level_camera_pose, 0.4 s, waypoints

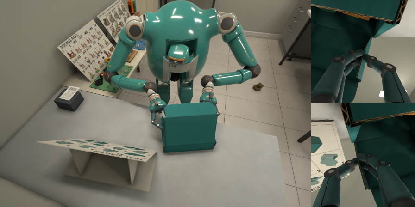R 18 672 415, 30 18 -94, 95 -18 26, 0, tips 0 -17 144, 12 -5 144, -12 0 145. L 236 665 440, -11 17 -98, 98 18 -8, 0, tips 0 7 145, 12 -6 147, -12 -8 146. Base. Camera 1580, -3 77 64, 100 4 0
R504668354530518406595482526000t500500500i500500500m500500500 L559666360489517402598518492000t500500500i500500500m500500500 B500500500

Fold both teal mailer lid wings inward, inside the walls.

R507668354530518406595483527000t500518493i500486491m500488494 L559666360489518402598518492001t500481489i500516492m500516492
